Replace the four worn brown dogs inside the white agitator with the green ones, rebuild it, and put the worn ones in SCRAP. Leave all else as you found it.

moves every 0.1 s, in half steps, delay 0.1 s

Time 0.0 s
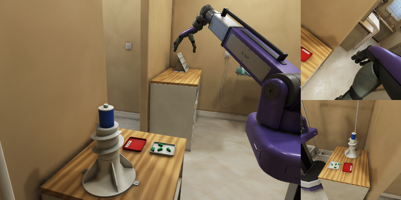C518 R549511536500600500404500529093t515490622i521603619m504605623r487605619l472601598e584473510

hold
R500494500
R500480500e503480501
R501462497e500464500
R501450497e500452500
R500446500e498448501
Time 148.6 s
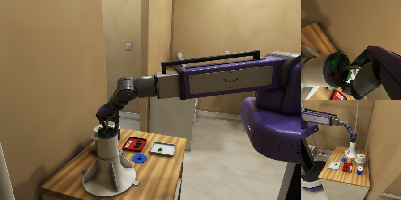C518 R459586428512592538405500530016t515522622i515573623m506535581r491530572l481532565e505535404

Rm500501503r500501503l501501502
Rm500501503r500501503l500501502
Rm500501505r500501503
Rl500500502
Rr500500502l501500503
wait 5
R503494501t500502500i499497500
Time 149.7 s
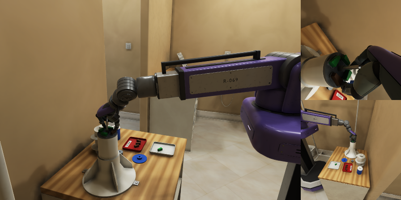C518 R459586428512592538405500530017t515522622i515573623m506536587r491531578l482532570e505535404

R503472501t500503500
R503448501500502500500t500503500i500497500
R504438500498508501500
R504436500496516502500
R504446498493532503500
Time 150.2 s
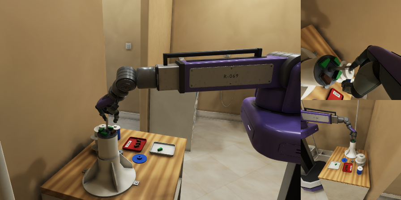C518 R459575427513592537406500534012t515525622i515570623m506536587r491531578l482532570e505527403

R503460497489544505500
R504476494488552508500
R506486495489556509500
R506492495489556509500
R506496495490556511500
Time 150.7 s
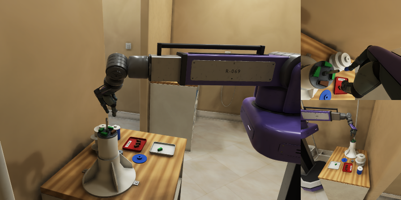C518 R460568425520596520429500571012t515525622i515569623m506536587r491531578l482532570e499519400

R508498494492556512500
R508498494494556511500
R508498494495556513500
R508498494495556513500
R508500492496556515500
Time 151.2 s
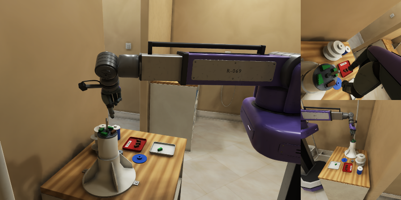C518 R462568423514599504474499597012t515525622i515569623m506536587r491531578l482532570e492518397

R508502492498556514500
R509510491499552513500
R508518494501546513500
R506534495501536508500
R505548498501524506500
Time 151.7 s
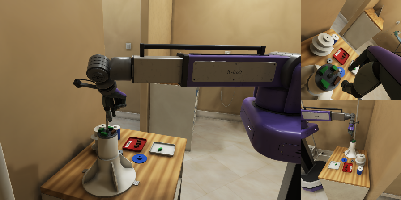C518 R463571420502600500521500598012t515525622i515569623m506536587r491531578l482532570e486520395

R504548498501512502500
R503540501500504500500
R501522502
hold
hold
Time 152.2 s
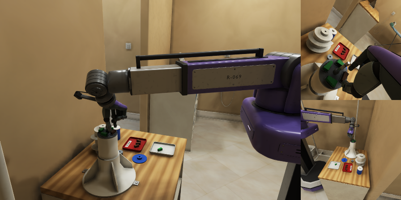C518 R463581420500600500529500596012t515525622i515569623m506536587r491531578l482532570e484529394

hold
R503508503
R502516504
R501520502
R501516502t500501500i500496500
R503510501t500505500i500493499
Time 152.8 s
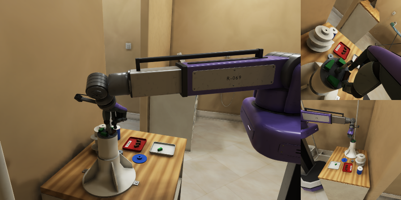C518 R463584420500600500529500596012t515525622i515569623m506536587r491531578l482532570e484532394

hold
Rt500505500i500501500
Rt500504499i500497500r500500499
Rt501509497i501490498m500499497r500499496l501500498
Rt502513495i503483496m500498496l501499496
Rm500498496r500499496l502499496
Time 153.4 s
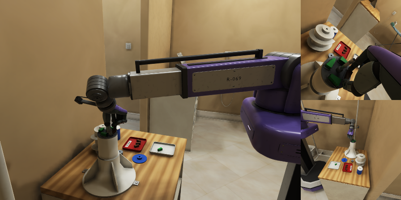C518 R463585420500600500529500596007t515529622i515566623m506536586r492531578l482532570e484533394

R501494502t501514495m500498496r500499496l502499496
R501472502m500498496r500499496l502500496
R503448501m500499496r500499496l501499496
R503424503m500499496r500499496l501499496
R502412504m500499496r500499496l500499496
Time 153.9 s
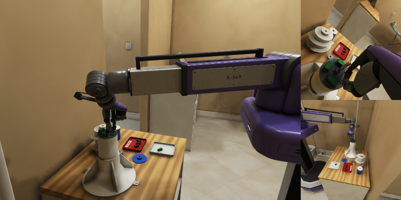C518 R463580420500600500529500596004t515529622i516565622m507533579r492530572l484531563e484528395

R502424510t502514496m500499496r500499496
R505450522500498500500m500499496r500499496l500501498
R508482547500494500500m500499496r500500496
R513512573500494500500
R514546586500492500500i501486497m500500497r500500497l500501499
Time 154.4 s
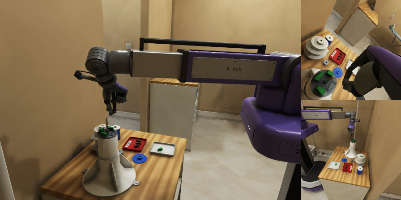C518 R464565425500600500527500596004t515529622i516565622m507532573r492528567l483530558e485515399

R513572588501492502500
R513584588501492502500
R516588589501492502500
R516588589500492500500
R515588588500492500500
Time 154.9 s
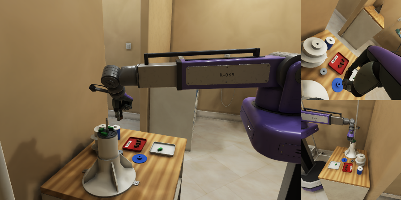C518 R467583448500600499520501598004t515529622i515565623m507532570r492528565l483531556e491531418

R514588590503492501500
R514588590503492501500
R514588590501490502500
R514590590501490502500
R514590590501492502500
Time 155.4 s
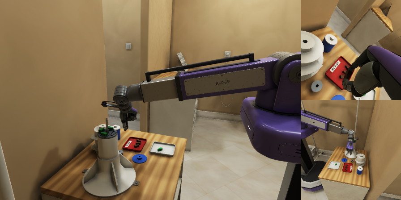C518 R471607471500600499512501599004t515529622i515565623m507532570r492528564l483531556e494550437

R513588588501492502500
R513580579502492499500
R511568565502494499500
R506556543
R503540523501498502500
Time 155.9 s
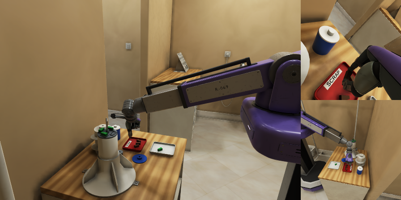C518 R474630494501600500505500600004t515529622i515565623m507532570r492528564l483531556e497572457

R501520508
R503506501
hold
hold
hold
